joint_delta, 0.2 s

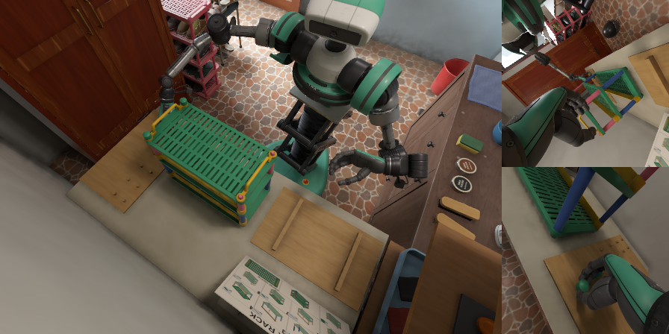R joints 95 67 -107 68 129 -46 -57, 572 -429 850, 1 0 -100, 77 64 1, 17, tips 15 30 124, 24 62 126, 6 62 125, -10 41 57, -22 41 52. L joints 11 38 40 126 106 -92 -126, 418 299 1114, 91 -35 -22, 40 88 27, 34, tips 15 -22 124, 21 -71 125, 4 -71 125, -13 -72 121, -27 -74 109. Torso joints 242. Base. Camera 853 318 1820, -34 -31 -89, -68 73 1

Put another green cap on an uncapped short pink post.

R534536499572459486539485t502515496i499491498m501495498r500500499l500501498 L500500501501500500500499t500500499i500500500m500500499l500500500 B500500500
